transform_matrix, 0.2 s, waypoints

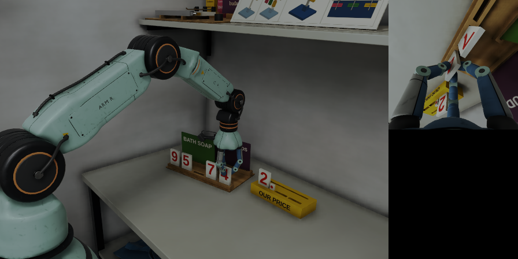R 623 -107 917, 0 1 -100, 99 -10 0, 13, tips 0 -14 147, 12 8 147, -12 8 147. Base. Camera -326 -605 1451, 78 52 -34, 55 -83 0
matrix: 0.103 0.995 0.001 0.623 0.995 -0.103 0.007 -0.107 0.007 0.000 -1.000 0.917; gripper: 0.013; thumb: 0.000 -0.014 0.147; index: 0.012 0.008 0.147; middle: -0.012 0.008 0.147
base: 0.000 0.000 0.000

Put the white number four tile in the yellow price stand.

matrix: 0.103 0.995 0.000 0.623 0.995 -0.103 0.007 -0.107 0.007 0.000 -1.000 0.916; gripper: 0.009; thumb: 0.000 -0.015 0.147; index: 0.007 0.004 0.147; middle: -0.013 0.007 0.147
